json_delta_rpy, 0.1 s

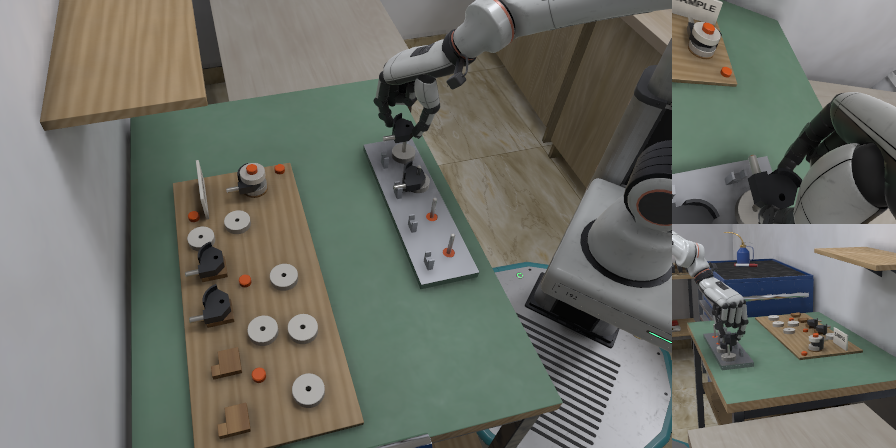R 90 -479 106, -1 0 -100, 5 -100 0, 23, tips 22 36 176, 21 97 178, 9 64 89, -14 60 80, -31 59 73. Base. Camera 889 -112 827, -53 -36 -77, -55 84 -1

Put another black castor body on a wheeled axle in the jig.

{"arm": {"position": {"x": 0.9, "y": 0.3, "z": -2.0}, "rotation": {"roll": 0.0, "pitch": -0.1, "yaw": 0.3}, "grip": 0.06}}
